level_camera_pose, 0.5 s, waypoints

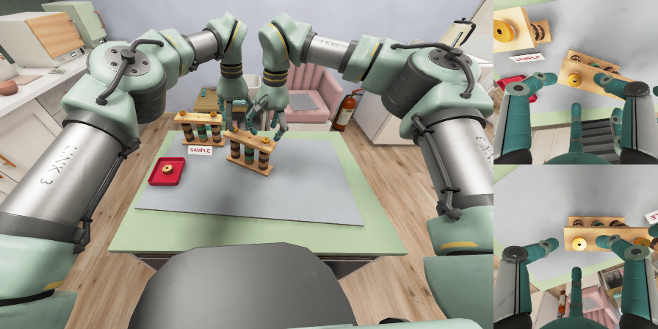R 70 335 462, 0 100 0, -52 0 86, 64, tips 0 -38 146, 38 21 146, -32 20 146. L -43 340 523, -1 100 0, 95 0 31, 63, tips 0 40 146, 35 -21 147, -34 -18 146. Base. Camera 533, 0 73 69, 100 0 0
R517584365500600500448500586064t500500500i500500500m500500500 L489585381499600500595500531063t500500500i500500500m500500500 B500500500

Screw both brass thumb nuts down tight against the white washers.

R529573343500600500448500585064t500499500i497500500m498501500 L476573368499600500595500531064i500501500m499499500
